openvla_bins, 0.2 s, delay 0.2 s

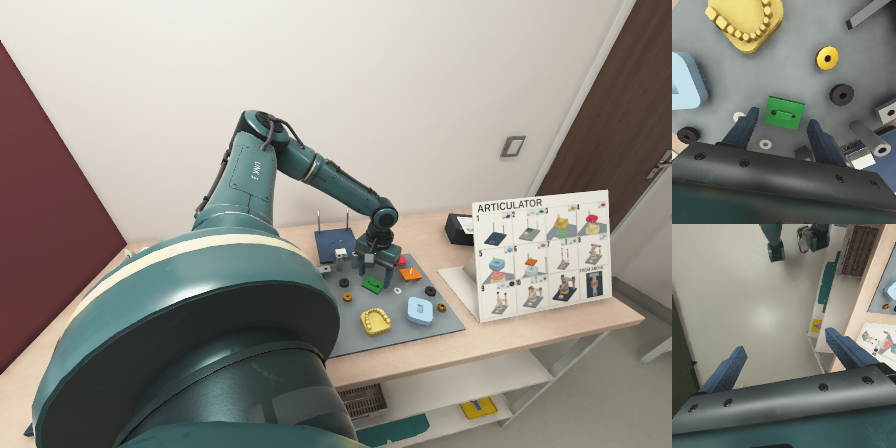R 386 139 45, 0 85 53, -50 -46 73, 110. L 108 151 637, 0 85 53, -80 -32 51, 68. Base. Head 60 32. Camera 513, 0 -85 -53

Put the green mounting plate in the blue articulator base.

128 128 128 128 128 128 255 128 131 130 128 128 128 157 128 128 128 128 128
